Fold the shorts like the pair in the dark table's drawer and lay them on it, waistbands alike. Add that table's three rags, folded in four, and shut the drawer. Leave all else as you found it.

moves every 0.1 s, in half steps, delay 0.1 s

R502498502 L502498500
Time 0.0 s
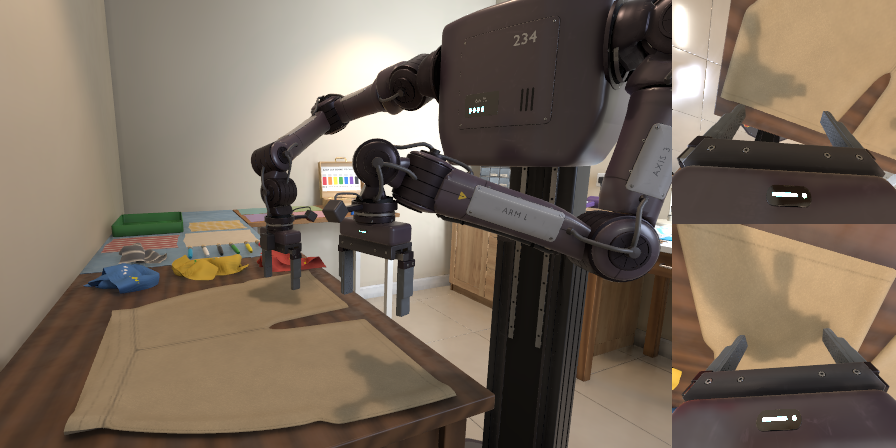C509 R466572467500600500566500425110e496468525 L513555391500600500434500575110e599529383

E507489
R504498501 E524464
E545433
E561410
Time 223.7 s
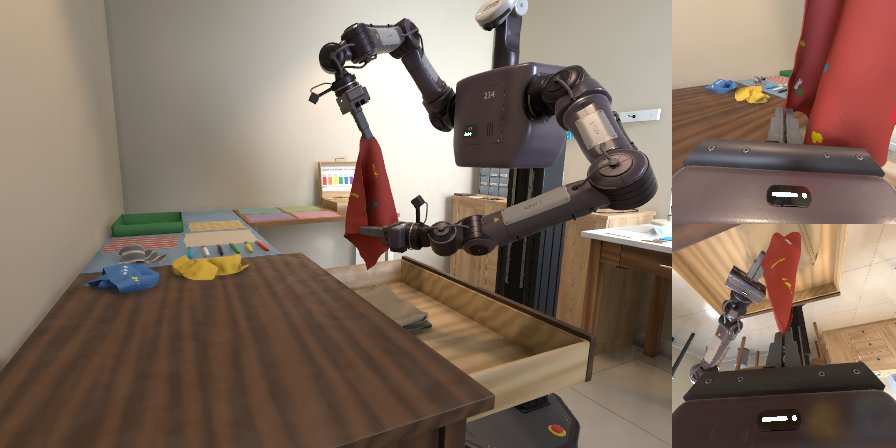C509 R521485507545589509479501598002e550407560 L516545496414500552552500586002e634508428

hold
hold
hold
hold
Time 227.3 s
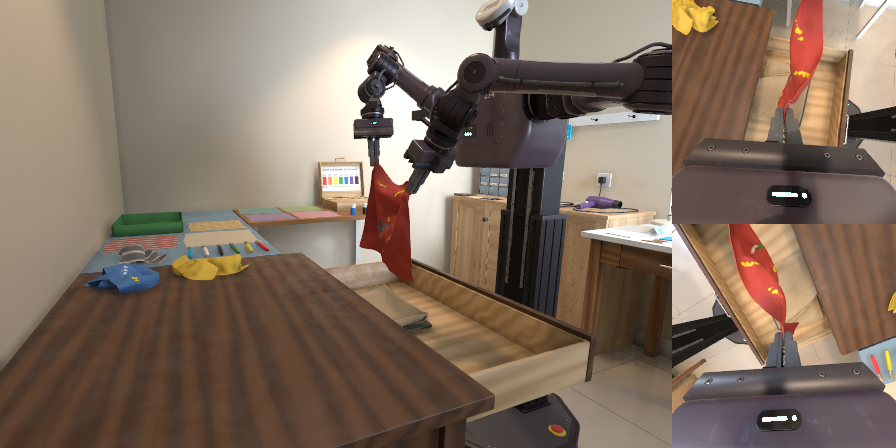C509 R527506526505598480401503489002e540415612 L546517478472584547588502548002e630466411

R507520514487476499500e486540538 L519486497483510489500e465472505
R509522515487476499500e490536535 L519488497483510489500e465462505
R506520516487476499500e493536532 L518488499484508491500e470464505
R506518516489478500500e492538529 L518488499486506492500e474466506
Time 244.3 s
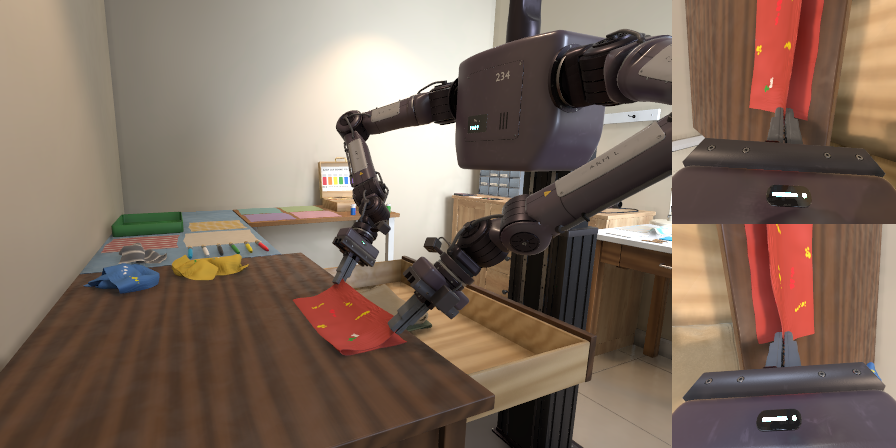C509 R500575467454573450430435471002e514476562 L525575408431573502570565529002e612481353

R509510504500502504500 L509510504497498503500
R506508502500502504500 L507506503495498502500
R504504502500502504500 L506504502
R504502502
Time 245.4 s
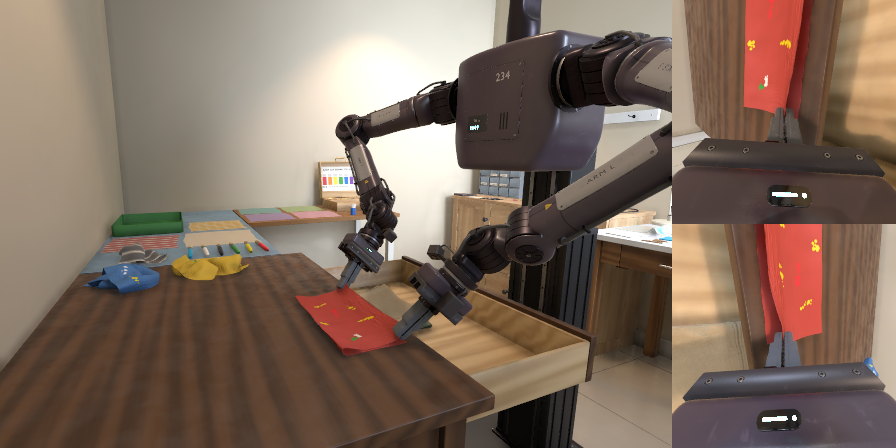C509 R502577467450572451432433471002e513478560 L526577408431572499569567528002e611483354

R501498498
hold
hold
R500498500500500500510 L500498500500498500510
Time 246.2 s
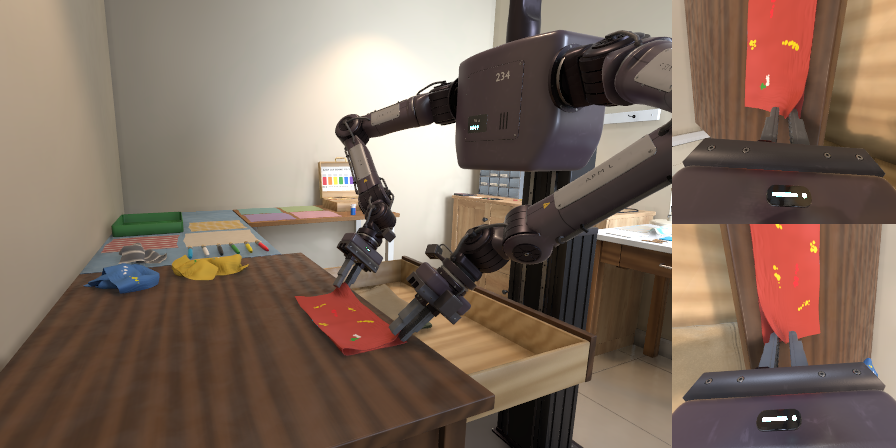C509 R501576467451572451431433471016e513477560 L526576408430572499569567528016e611483354

R510486507 L514486502500500500500
R520484515 L524482504
R524480521 L529478504
R521478518500502500500 L525480502500498500500
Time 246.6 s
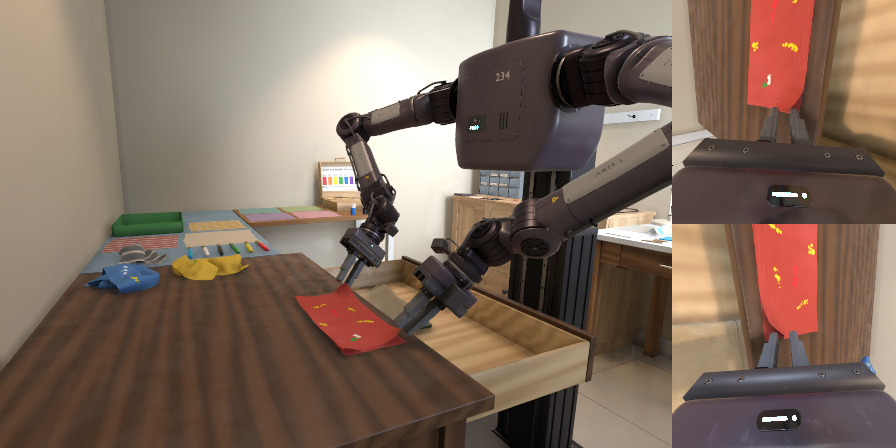C509 R505572470451572451431433471016e515476564 L530572409431572499569567529016e615481352

R513480510501506498503 L518482503500494500503
R505484504501514492500 L510486502503488497500
R500486500501520487506 L502488501506482496506e489496500
R499484497502524486500 L498488504506480496500
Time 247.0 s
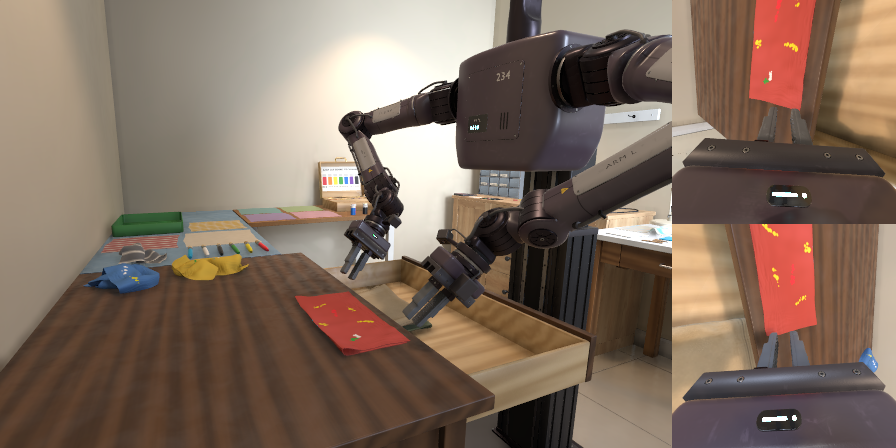C509 R505568471450576458424439479022e515474566 L532569409433574494567564538022e616480352

R498484495504524486503 L498488506504480495503
R495484491504524486500 L499488508505480493500
R496484490503524484503 L498488510505480493500
R494484489503524484500 L497490512504480495500
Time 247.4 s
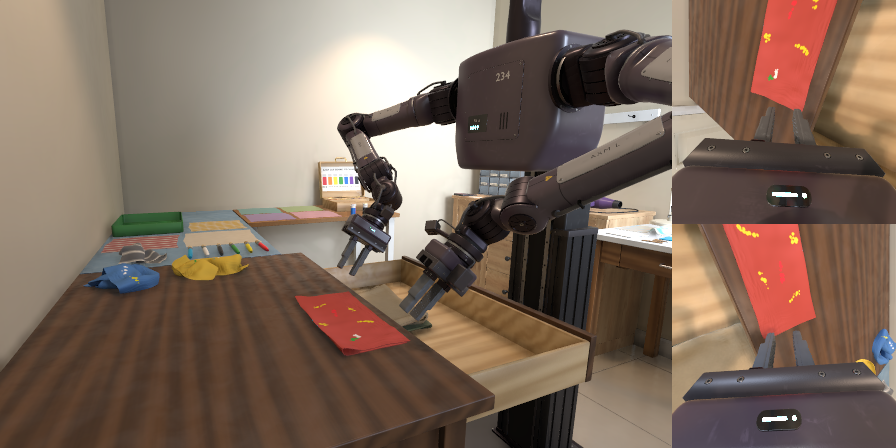C509 R504565468452581467416447491028e514477562 L531567410437577487563560549025e613482353

R492486488504524486500 L495490511506480496505
R491486485504526486500 L496492514506480496500
R492486483504526484505 L496492514504480495503
R494488484504524484500 L496492516505480493500
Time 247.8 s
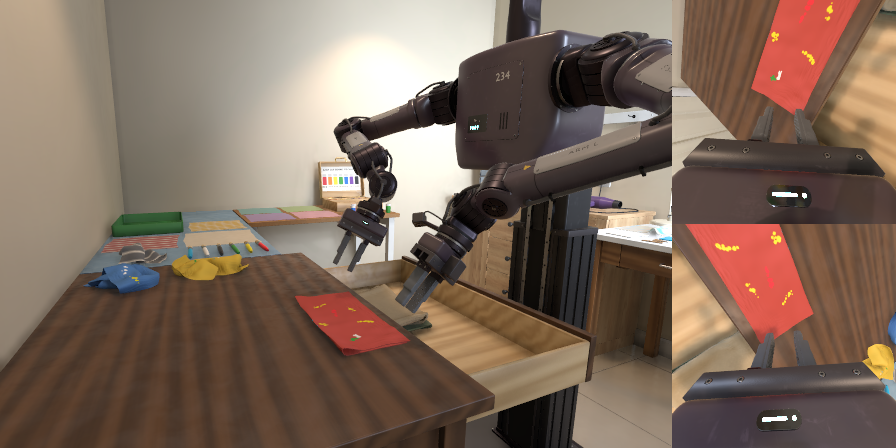C509 R502562465456587477410457507033e511481551 L530565413442579481557556561033e609489356

R494490484504524486503 L494494515505480493503
R493490482504524486500 L494496515504480495500e484570548
R493492480504524486503e484486441 L494494515504478495500e486580559
R493494480504526486500e483474443 L493494517504480495500e496598581
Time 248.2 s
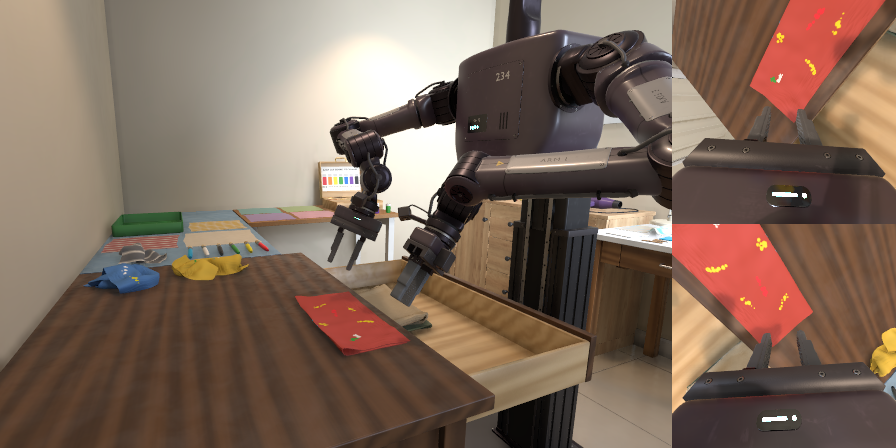C509 R500560460464593488409468525039e507481539 L527563417449583475547550572036e607505366

R493494482504526486500e487472449 L495496517504480495504e514608606
R494496482502524486500e489474454 L496500516508478497500e525596610
R497498481501522487500e492476457 L496500514509478499500e527568596
R496500479500522489500e494478458 L495500513510478502500e519538562
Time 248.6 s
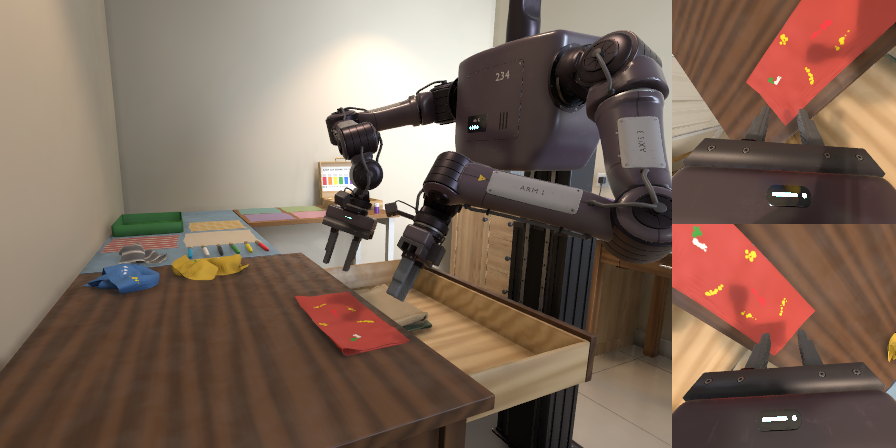C509 R498560456471596495411476540039e505475529 L526563420455585473537545581040e612525389

R494502478500524489503e496478459 L493500517514476504500e509516530
R494504478500524489500e498480458 L490500518514476504500e503508514
R495504476500524489500e500482459 L490502518513476505500e499502506
R495506476500524489500e502484460 L490502519515476506500
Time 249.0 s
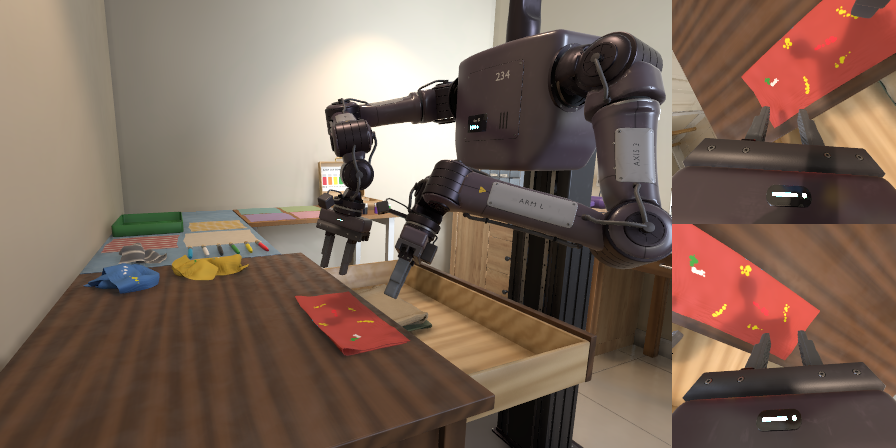C509 R497561451479598500419483556042e505470520 L524564423458587474520537591040e614528394

R496506474500522489500e504486460 L490504519515478506500
R496508474499522491500e505484457 L490504519515478506500
R495510472498524490500e507490457 L490506519516478504500
R495510472498524488500e509502463 L489506521516476504500
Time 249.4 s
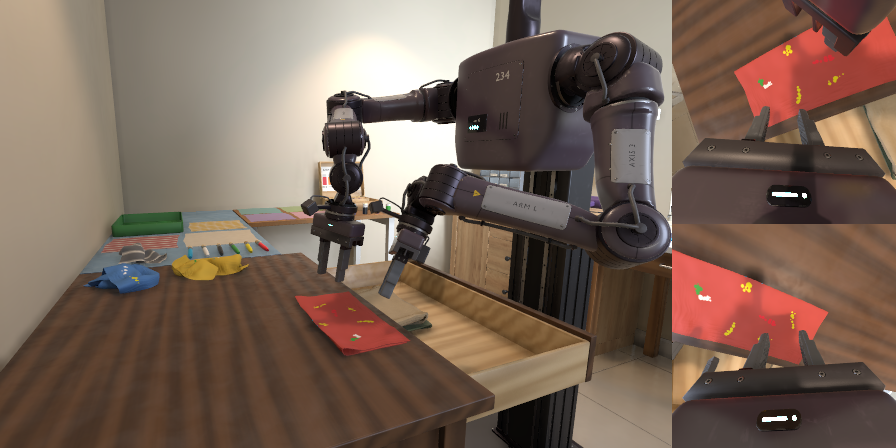C509 R495563443489599503431490571042e506467511 L521566428459588478499524597040e612529396

R495512472500522489500 L489508521513476505503
R497514472500522489500 L487508521513478505500
R498514469500524489500 L487510521516478504500
R496516468499524491500e520512452 L488510523516476504500
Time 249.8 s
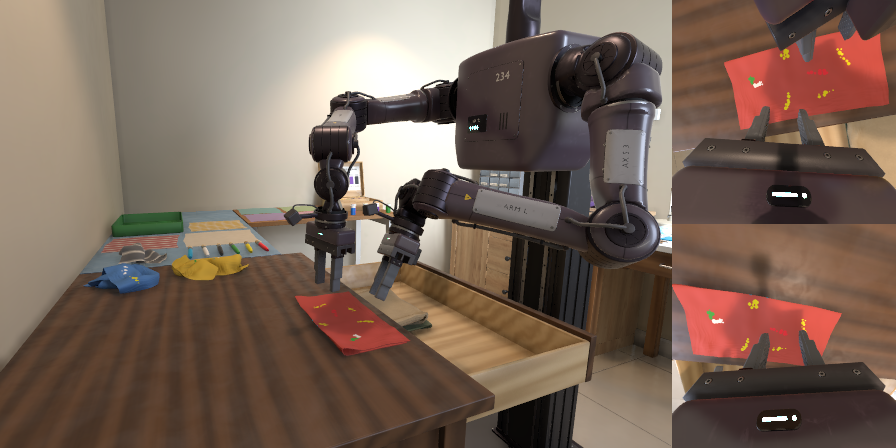C509 R494566438497600504442495581042e509470502 L518568432460589479483515597040e610529397

R495518470499522491503e524506449 L488512523515478506500
R495518470499522491500e528506449 L487512521513480505500
R497516472499520491500e530508445 L488512519512480503500
R496512479499514493500 L490508518510484502500
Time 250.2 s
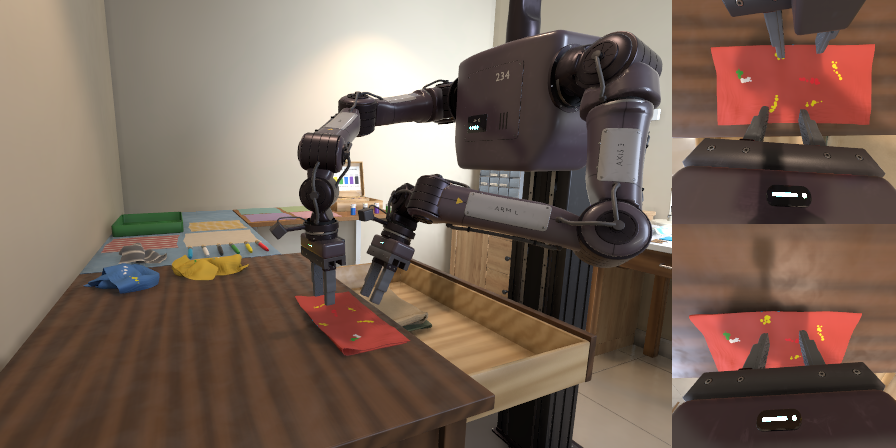C509 R492571430506600504458499591045e514472491 L515571437460590482465503594043e606528397

R498508484498512495500 L495506513507488503500
R501506494
hold
hold
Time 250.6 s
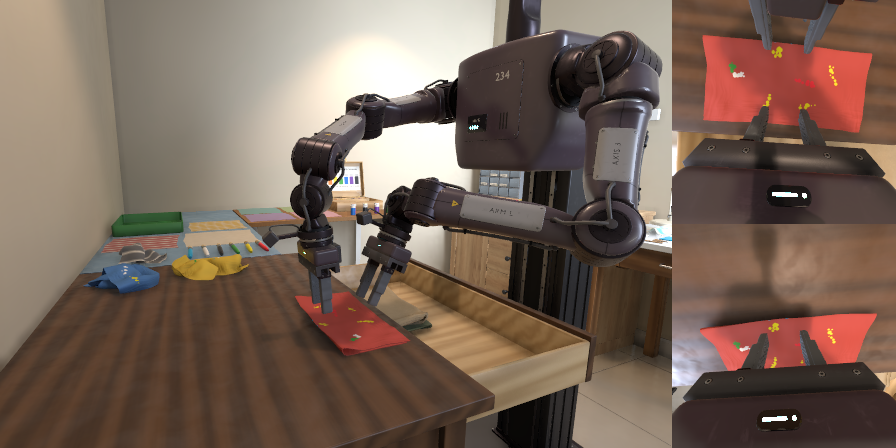C509 R492572428508600503461500592045e517474487 L514572438460590483461500592043e605527396

hold
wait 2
R504496506
hold
hold
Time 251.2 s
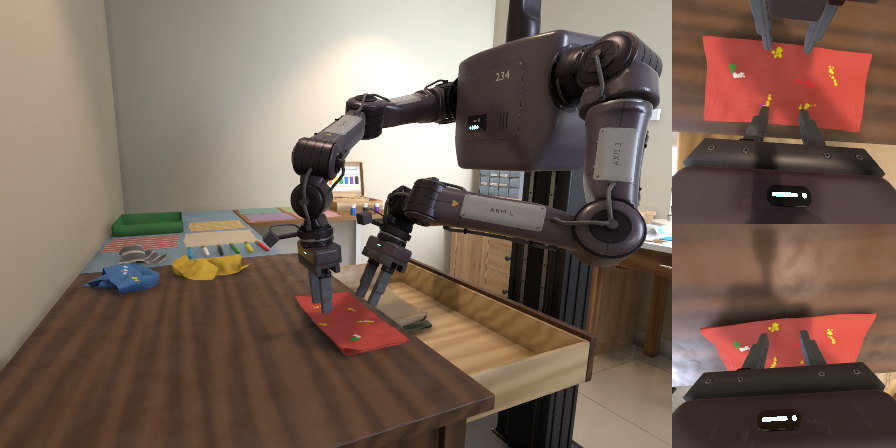C509 R492572428508600503461500592045e516473488 L514572438460590483461500592043e605527396

hold
R503504503 L499504502
R503508503 L499508502
R503512503 L498510499
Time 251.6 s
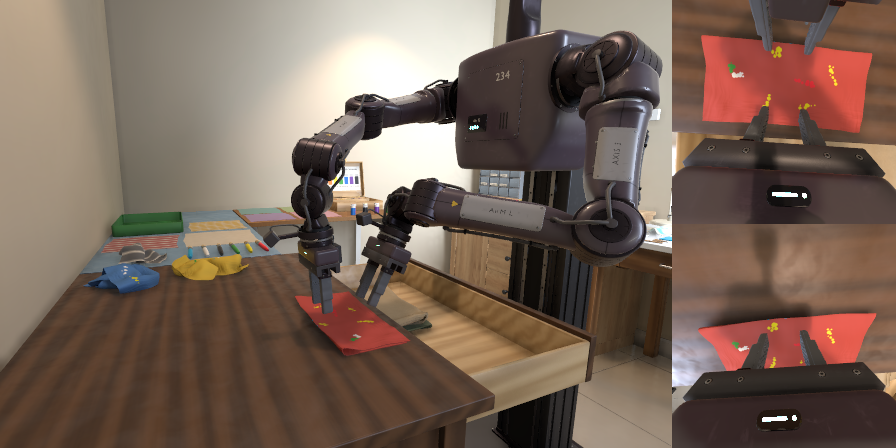C509 R492573428508600503461500592045e517474487 L514573438460590483461500592043e605527396

R503514503 L497514501
R503516503 L497516501
R503516503 L497514501
R503512503 L497512501
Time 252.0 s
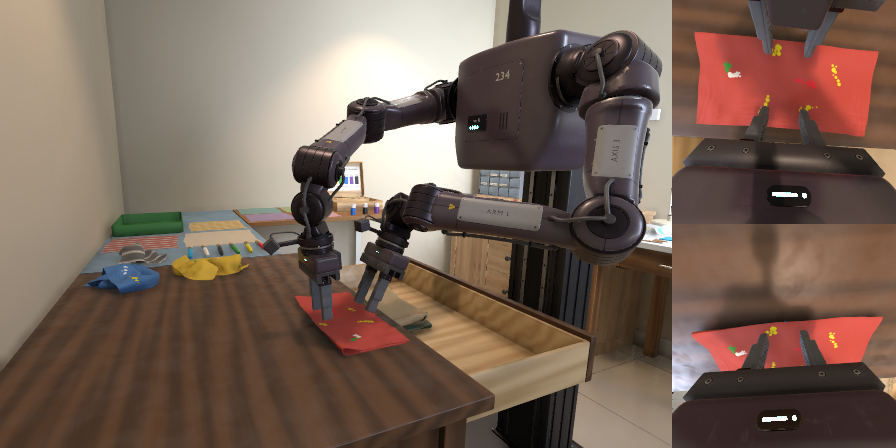C509 R492577429508600503461500592045e518476486 L513576438460590483461501592043e603526394

R503508503 L499508502
L500502500
R502500505
L502500501
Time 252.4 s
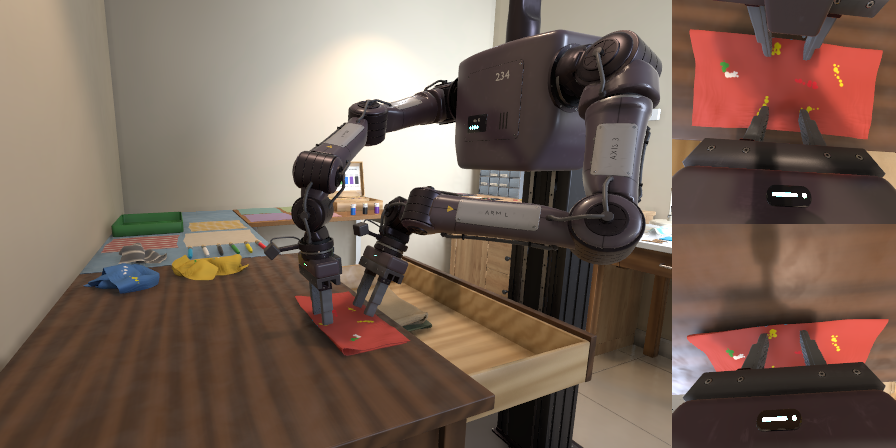C509 R492578429508600503461500592045e519477486 L513578438460590483461500592043e602525393

hold
hold
R503500503
R503504503 L499502502
R504504502
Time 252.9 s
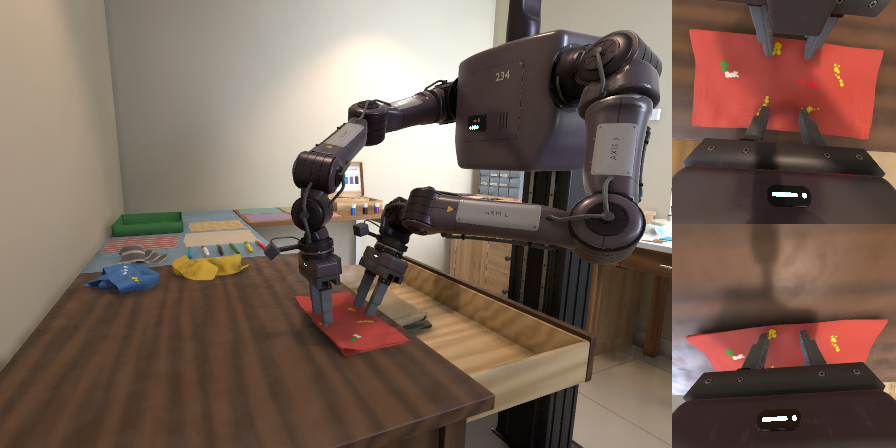C509 R492579429508600503461500592045e519478486 L513578438460590483461500592043e602525393

R504504502500500500497
R503504503500500500509 L502500501
R503504503 L500502500
R503504503
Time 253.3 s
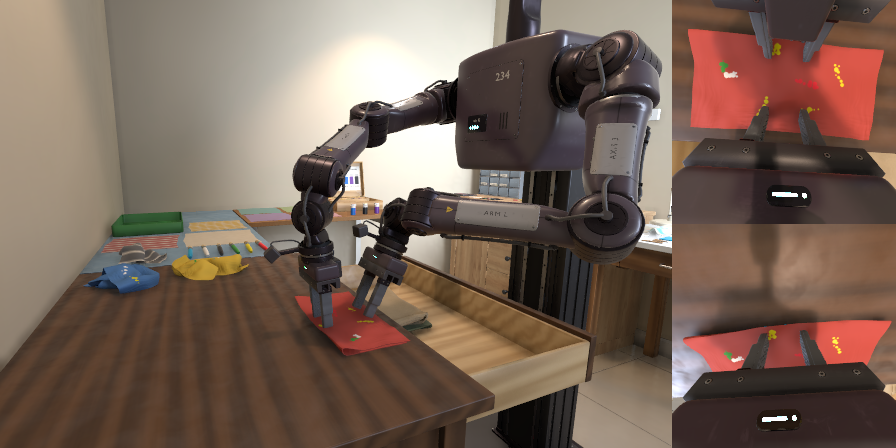C509 R492580429508600503461500592045e520478485 L512579438460590483461501592043e602525393

R505504504500500500490 L501500503502500501491
L501500503
L500502500
L498502499
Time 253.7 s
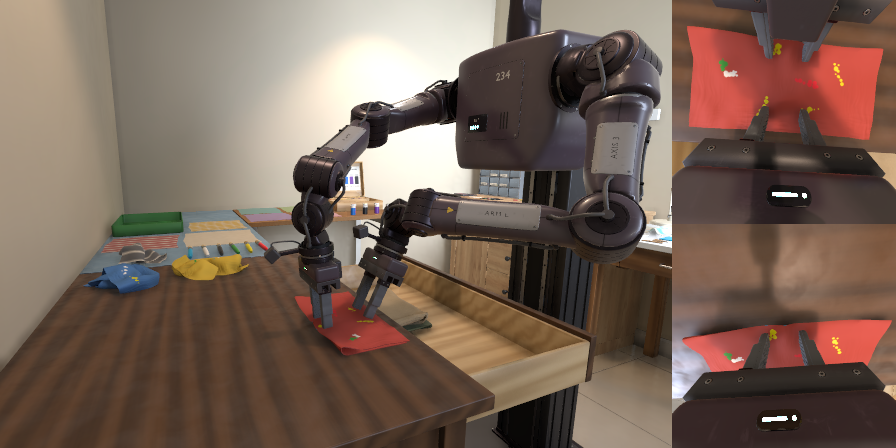C509 R492580429508600503461500592034e520479485 L512579438459590484461500592035e602524392

R503502503 L498502499
L500504500
L500504500
R503504503
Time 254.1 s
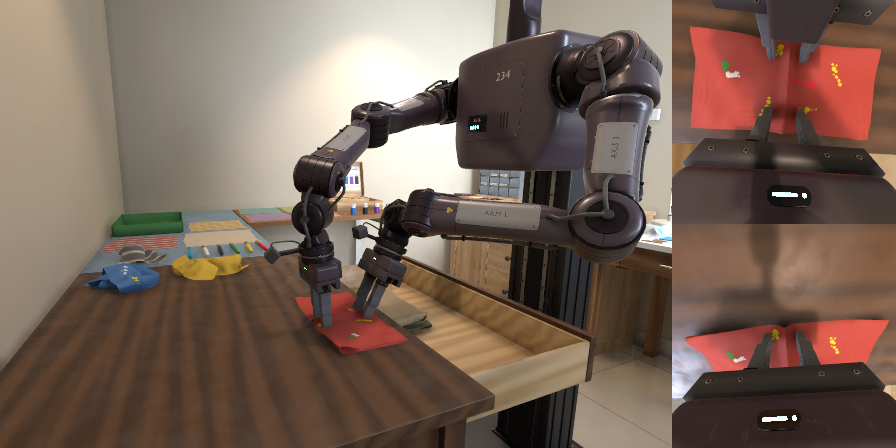C509 R492580429508600503461500592034e520479485 L512579437459590484461499592034e602524392

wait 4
L500506500
R505502504
L500504500
R503504503
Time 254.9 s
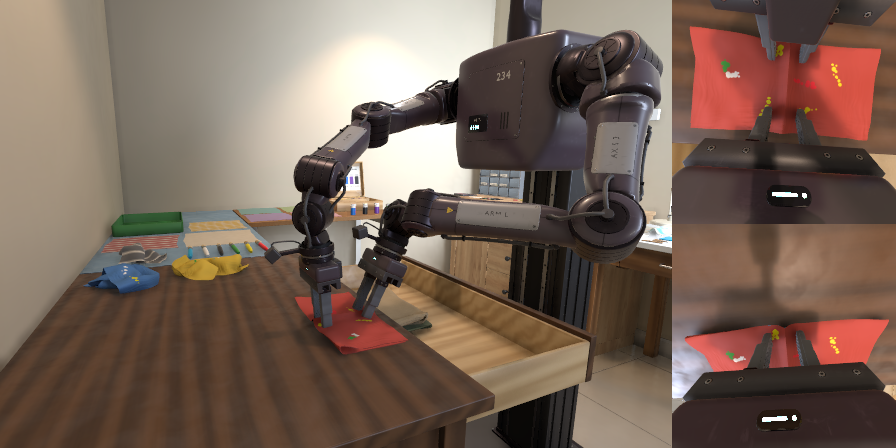C509 R492580429508600503461500592034e520479485 L512579437459590484461500592034e602524392

hold
hold
R503502503
hold
hold
R503504503
hold
hold
R503502503
hold
R503504503
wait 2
R503502503
hold
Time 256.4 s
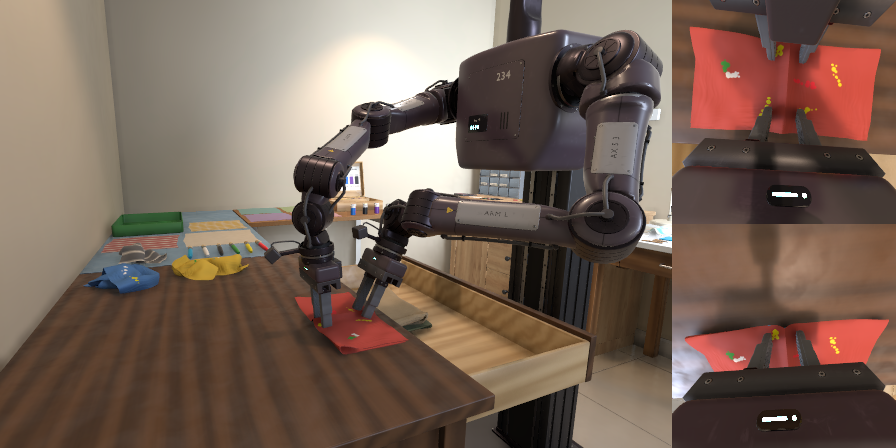C509 R492580429508600503461500592034e520479485 L512579437459590484461499592034e602524392

R503504503
hold
L500506500
hold
R503502503
L502504501
R503504503
L500504500
hold
hold
R503502503
hold
R503504503
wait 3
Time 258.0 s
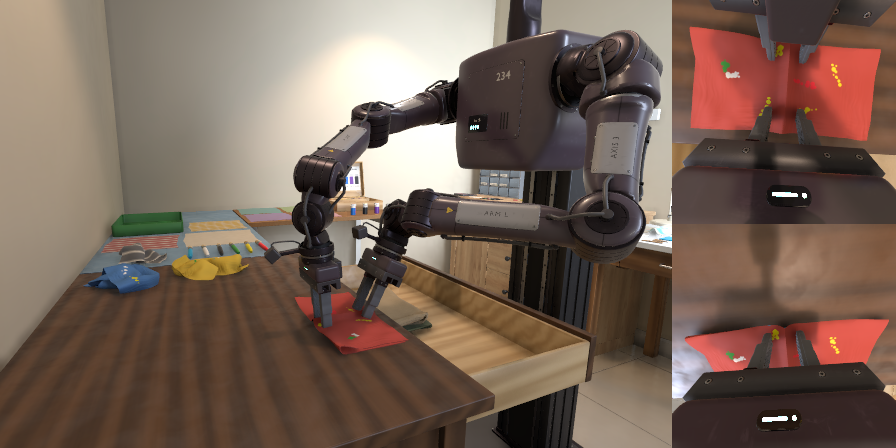C509 R492580429508600503461500592034e520479485 L512579437459590484461500592034e602524392

hold
R503502503
hold
R503504503500500500490 L500506500498500499490
L502504501
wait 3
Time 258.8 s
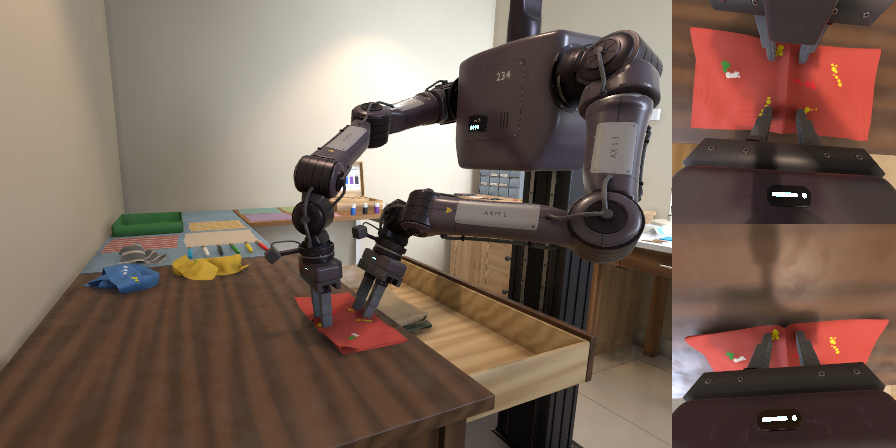C509 R492580429508600503461500592026e520479485 L512579438459590483461500592025e602524392

R503502503 L501506498500500500497
hold
L503504499
hold
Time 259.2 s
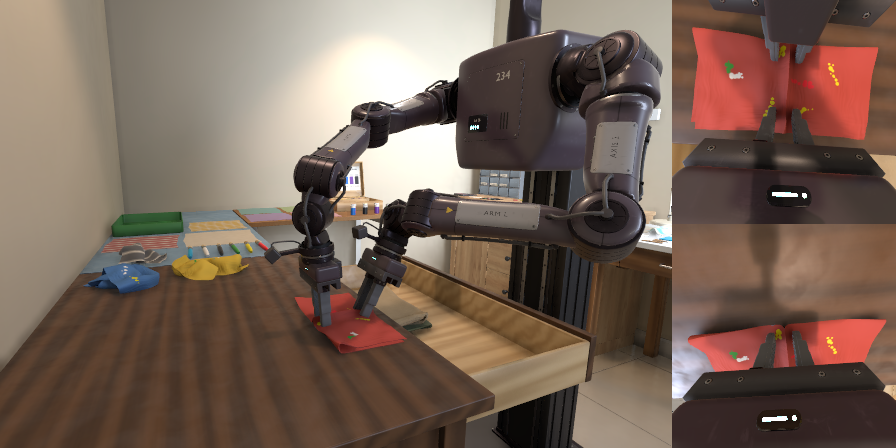C509 R492580429508600503461500592024e520479485 L512579437459590483461499592022e602524392

R503504503
hold
L502506501498500499503
R503502503
hold
R503504503
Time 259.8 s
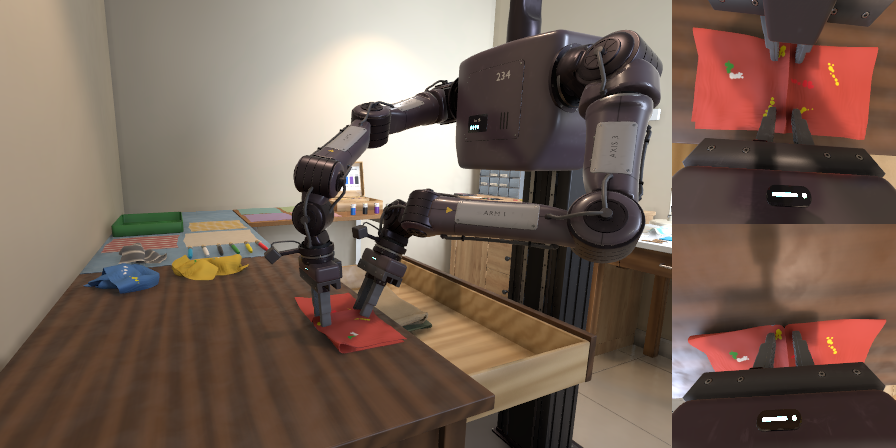C509 R492580429508600503461500592024e520479485 L512579437459590483461500592025e601524392

L503506499501500498497
L502504501
R503502503 L502504501
L502506501500500500490
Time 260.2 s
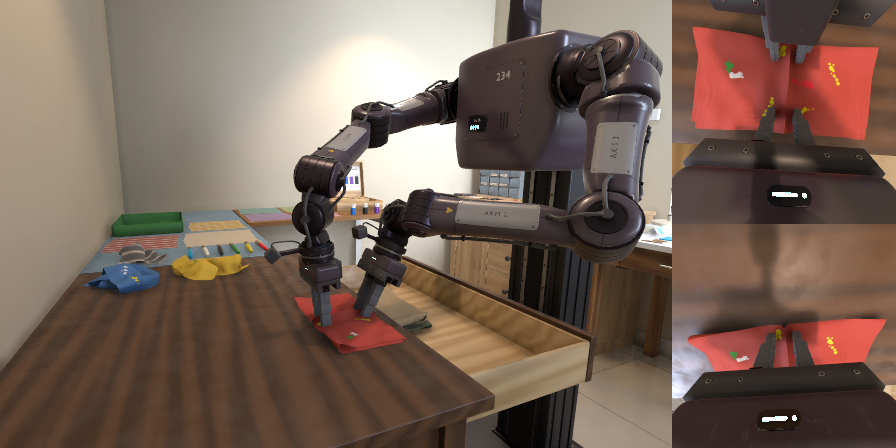C509 R492580429508600503461500592024e520479485 L512579438459590483461500592022e602524392

hold
R503504503 L503504499498500499509
hold
hold
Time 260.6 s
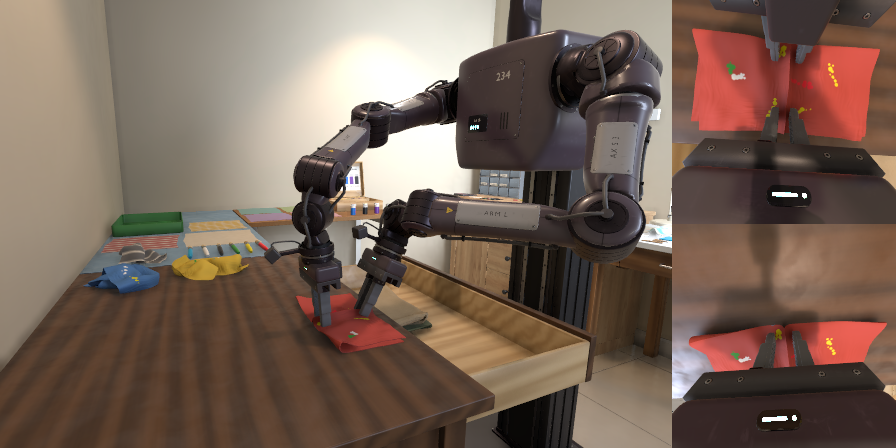C509 R492580429508600503461500592024e520479485 L512579437459590483461500592014e601524392

hold
R503502503
L502506501
hold
R503504503
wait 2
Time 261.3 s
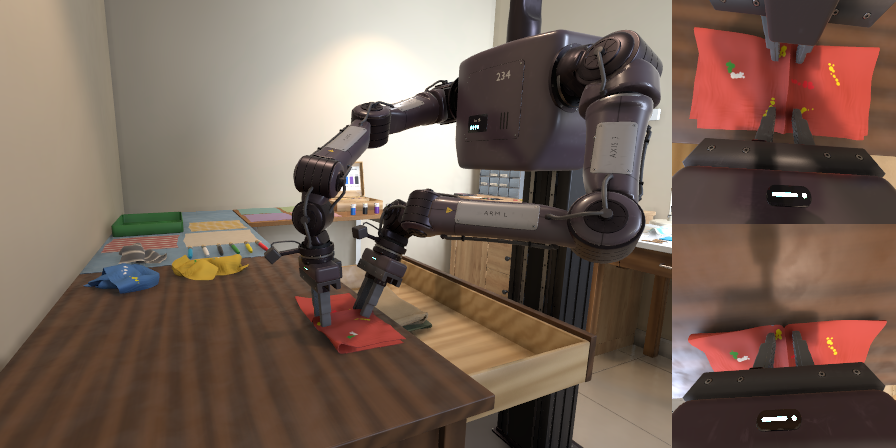C509 R492580429508600503461500592024e520479485 L512579437459590483461500592023e601524392

hold
hold
R503502503
hold
R503504503
hold
hold
R503502503
hold
R503504503
hold
hold
hold
R503502503
hold
R503504503
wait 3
R503502503
R503502503500500500490 L502506501501500498490
R503504503
hold
hold
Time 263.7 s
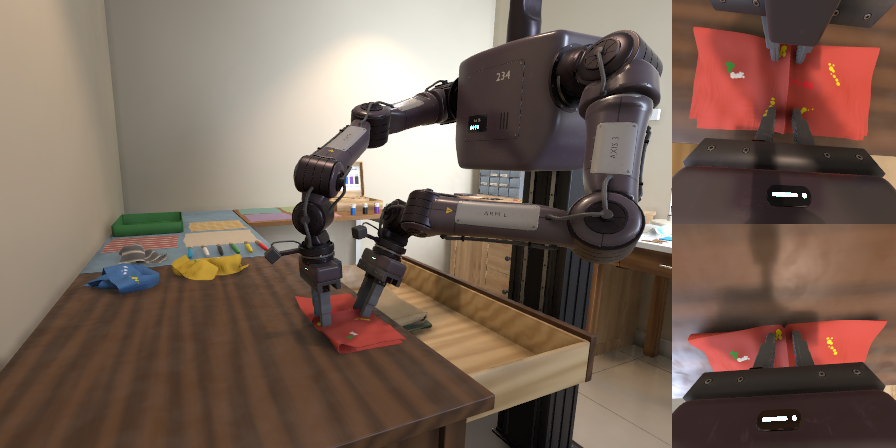C509 R492580429508600503461500592016e520479485 L512579437460590483461500592023e602525392

R502502505500500500497
hold
R503504503500500500494 L502506501498502499493
R503504503500500500494 L502506501498502499493
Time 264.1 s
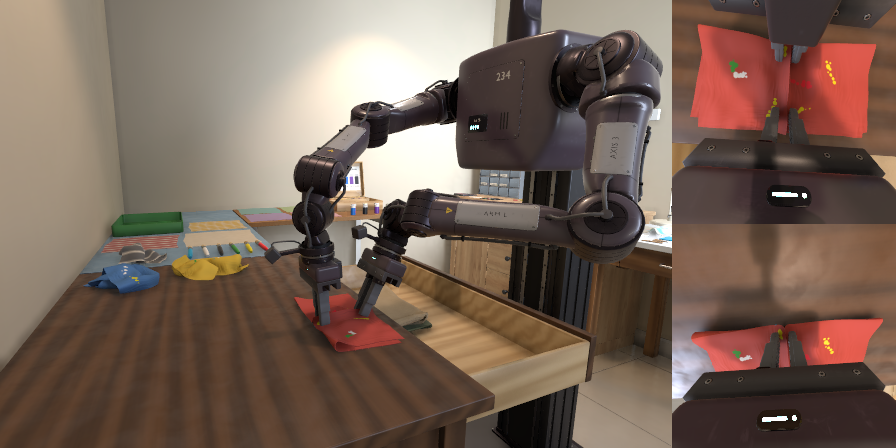C509 R492580429507600503461500592005e520479485 L511579438459590483461500592005e601524392

L503506499500500500500
hold
hold
hold
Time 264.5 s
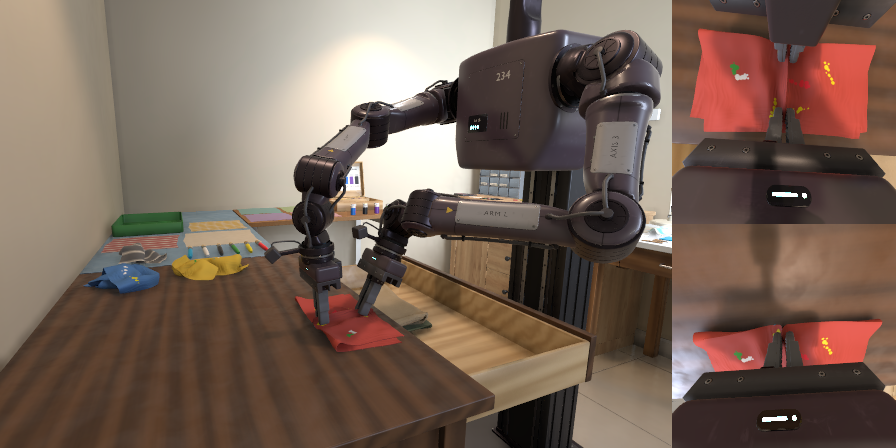C509 R492580429507600503461500592005e520479485 L512579437459590483461499592005e602524392

hold
hold
hold
hold
hold
hold
hold
hold
hold
hold
hold
hold
hold
hold
hold
hold
hold
hold
hold
hold
R503506503
hold
R503504503
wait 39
R503502503 L502502501
R503496503 L502496501
R503490503 L502490501
R503484503 L504484502500500500495
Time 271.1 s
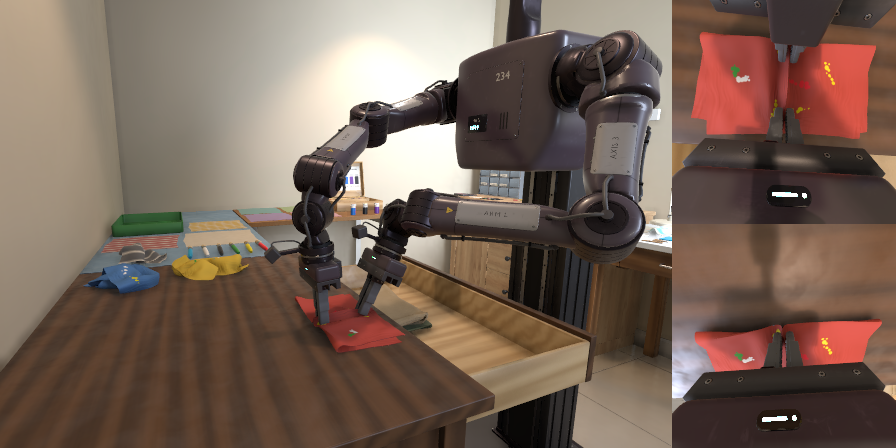C509 R492579429508600503461500592005e519478486 L511578437459590483461500592004e602525393

R505480504 L505482504
R505478504501500498500 L503480503
R503478503 L502480501498500499500
R502478501 L500480500
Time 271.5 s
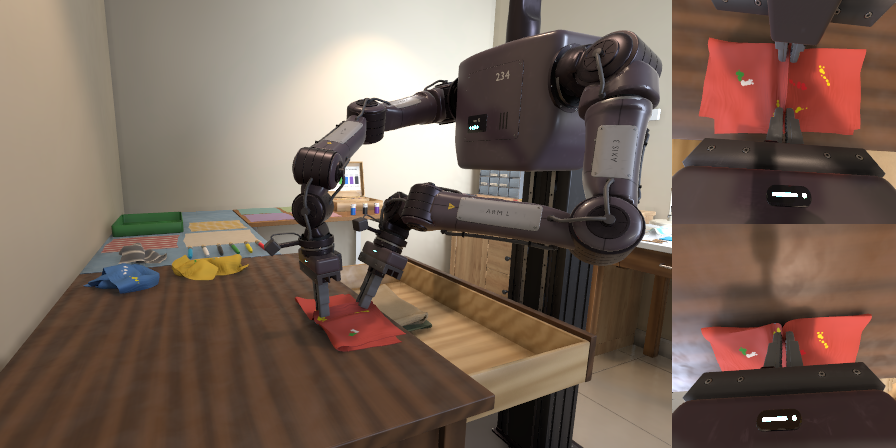C509 R492575429508600503461500592005e517475487 L512574437460590483461500592002e604526395

R503480503 L501480503
R503480503 L503480503
R503478503 L502480501
R501478503 L502480501
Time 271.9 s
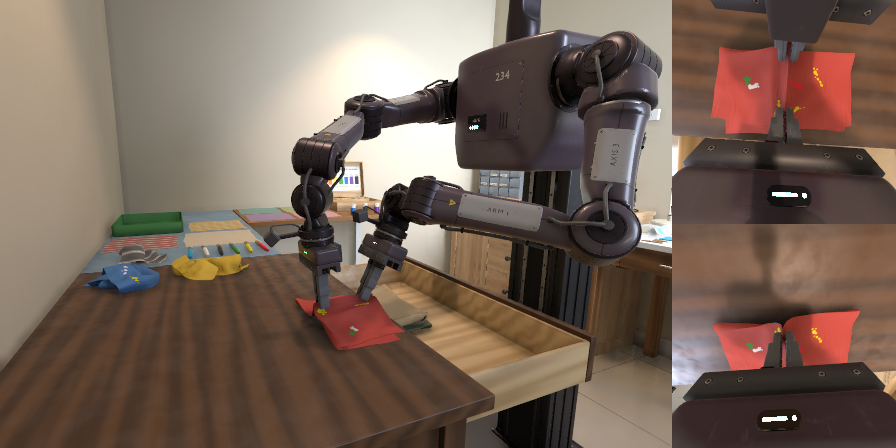C509 R492571429508600503461500592005e516473488 L512570437460590483461500592002e605528399

R503480503 L502482501
R503480503 L501480503
R501480503 L501480503
R501482503 L502484501
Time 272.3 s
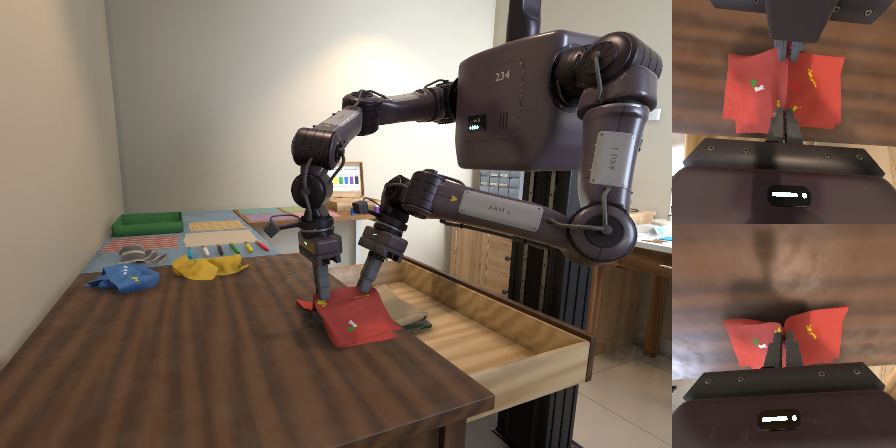C509 R492566429508600503461500592005e515470490 L512566438460590483461500592002e606530403

R504486502e501486494 L502488501
R504490502e501486492 L502490501
Re503494493 L502494501
hold
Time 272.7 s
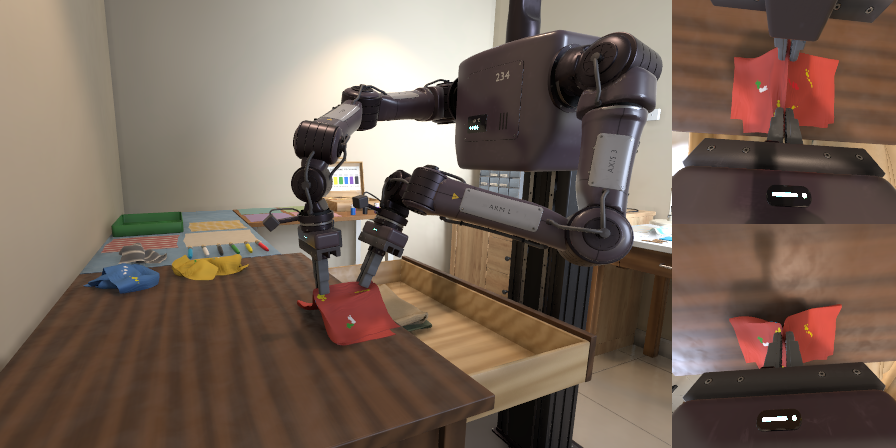C509 R492564429508600503461500592005e514468490 L512564438460590483461500592002e607530404

hold
L502498501
L502498501500500500510
L502500501500500500507
L504502502500500500524
L504502502
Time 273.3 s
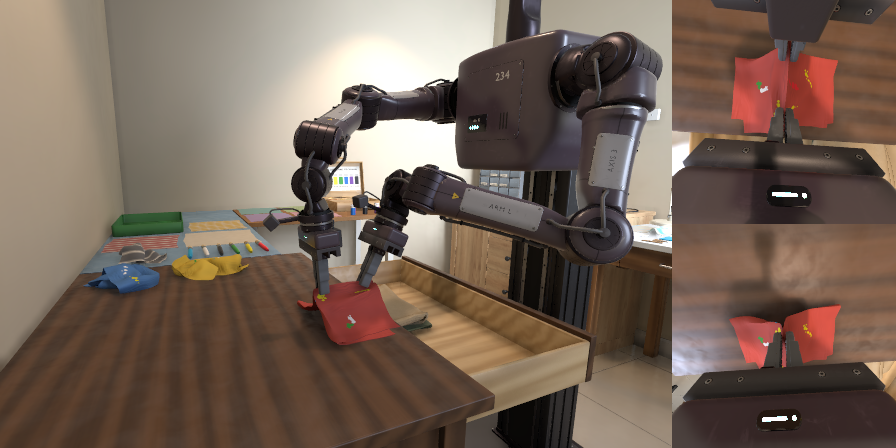C509 R492565429508600503461500592005e514468490 L512564437460590483461500592011e607530404

L504504502500500500526
L502506501
L502510501500500500532
L503510499
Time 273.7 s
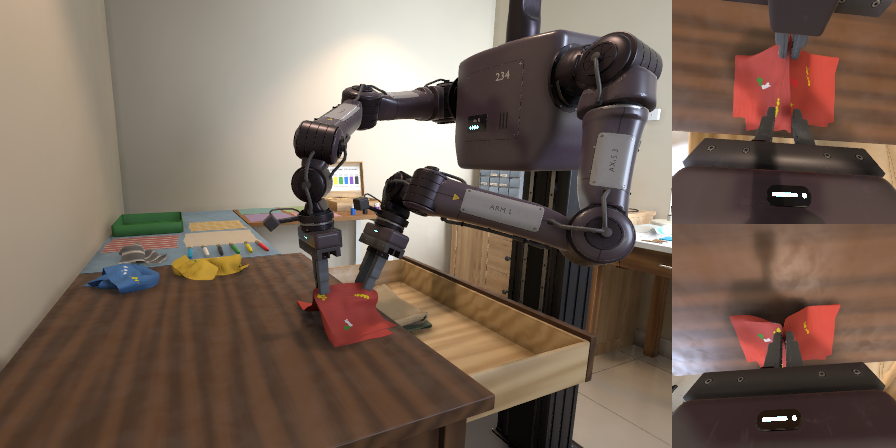C509 R492565429508600503461500592005e514468490 L513566437460590483461500592046e607530403

L503510499500500500510
L503512499
L504514500
L504516500
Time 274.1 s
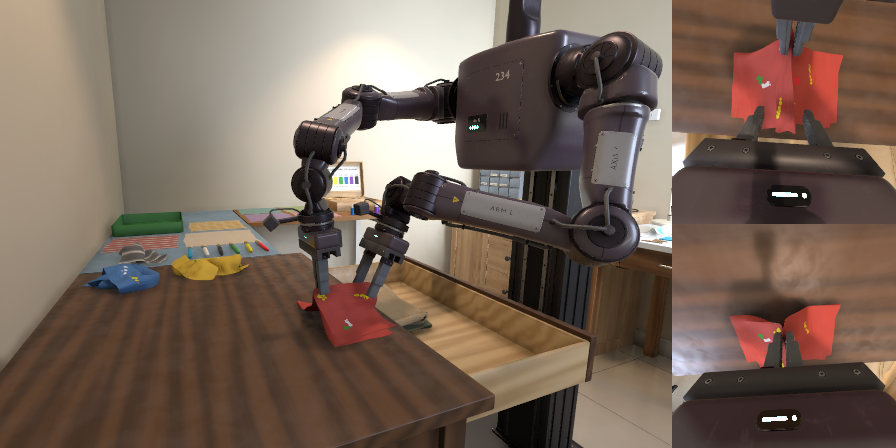C509 R492565429508600503461500592005e514468490 L513568437460590483461500592056e607529400

L502518501
L502518501
L504516502
L504514502
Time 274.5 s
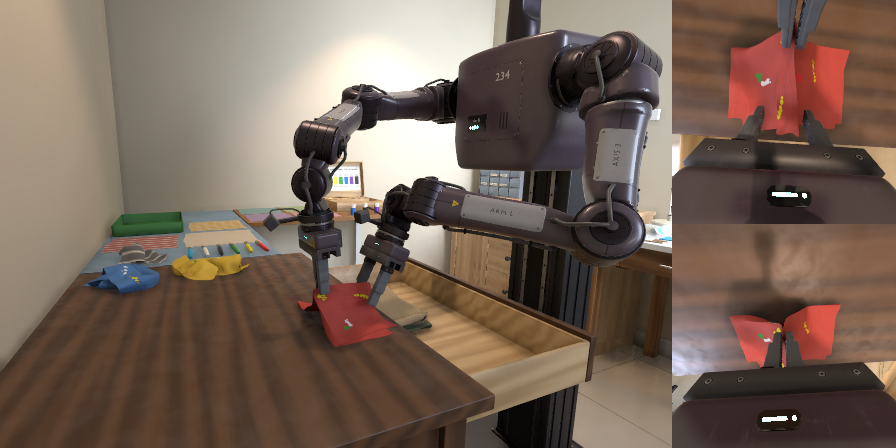C509 R492565429508600503461500592005e514468490 L513572437460590483461500592056e606527396

L502508501
L502502501
L502500501
hold
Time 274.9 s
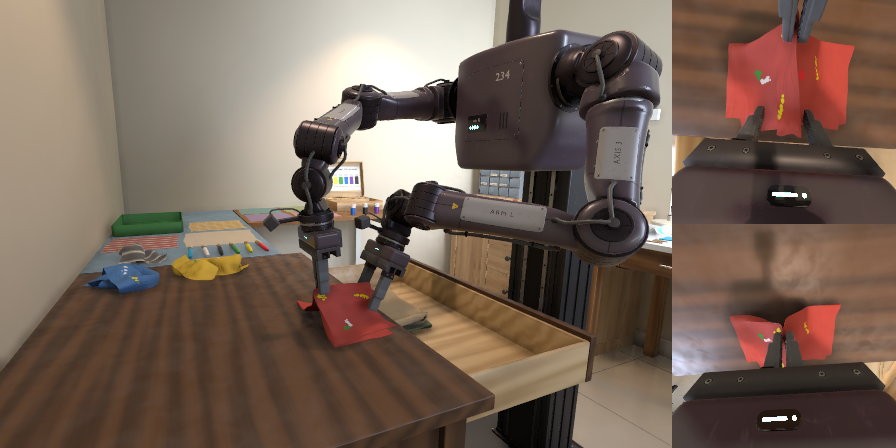C509 R492565429508600503461500592005e514468490 L513574437460590483461500592056e605527395

hold
R501494503 L501496503
R501488503499502502500 L501492503
R503484503498502504500 L501486503
R503482503498500504500 L503484503
